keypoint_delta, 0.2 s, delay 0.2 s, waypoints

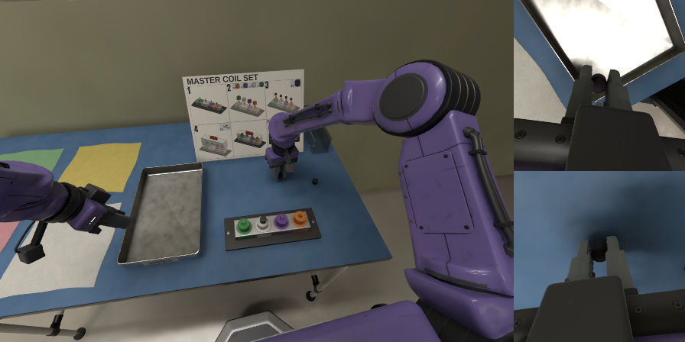R 78 578 469, 0 100 0, 95 0 32, 18. L -317 448 228, 17 95 26, 84 0 -54, 18. Base. Head -12 50. Camera 602, 0 77 64, 100 0 0

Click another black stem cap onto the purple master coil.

R498440468519500505485500493 L501500499483500511513499491 B500500500
